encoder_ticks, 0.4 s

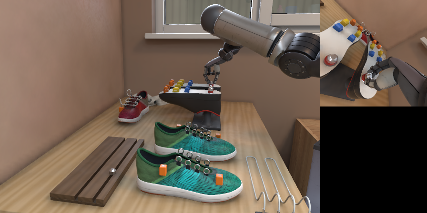R joints 145 61 -128 102 107 -80 -104, -112 -589 174, 0 0 -100, 28 -96 0, 12, tips 12 25 105, 20 50 106, 6 49 106, -8 34 55. Torso joints 748. Base. Camera 855 112 382, -66 -70 -27, -73 68 0
3693,2745,591,3210,3266,1139,862,12,12,25,105,20,50,106,6,49,106,-8,34,55,748,0,0,2048

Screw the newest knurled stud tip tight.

3548,2591,780,3320,3177,1559,1440,0,14,35,102,19,45,104,5,45,103,-8,34,52,748,0,0,2048
